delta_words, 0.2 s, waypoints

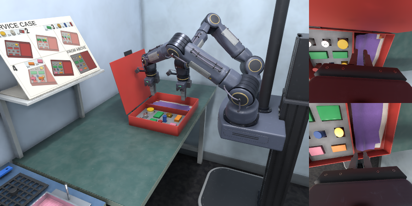R 157 531 1213, 8 98 16, 42 -18 89, 16. L -19 530 1298, 8 98 16, 42 -18 89, 16. Base. Camera 657, -1 42 91, 100 3 0

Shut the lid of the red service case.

R right 1 away 2 open 5 L up 1 tipleft 1 open 7 B500500500
